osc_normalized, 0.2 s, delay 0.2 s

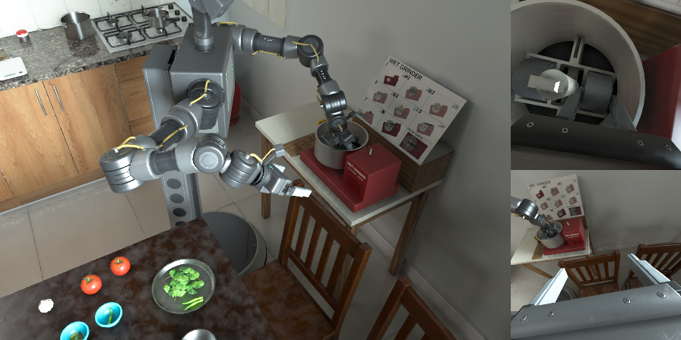R 355 -531 501, 68 44 -59, 58 -81 5, 110. L 613 41 160, 35 21 -91, 53 -85 0, 50. Base. Camera 296 -1383 1314, -4 74 -67, 100 4 -1

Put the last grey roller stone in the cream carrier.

[0.000, 0.000, 0.000, 0.000, 0.000, 0.000, -1.00, -0.002, 0.000, 0.104, 0.000, 0.000, 0.000, 0.10, 0.000, 0.000, 0.000]
